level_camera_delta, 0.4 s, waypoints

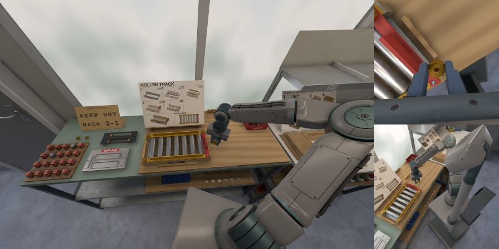R 159 594 401, 0 100 0, 89 0 -46, 25. Base. Head 18 48. Camera 734, 0 74 67, 100 0 0

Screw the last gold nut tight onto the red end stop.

R470490461500400501494 B500500500
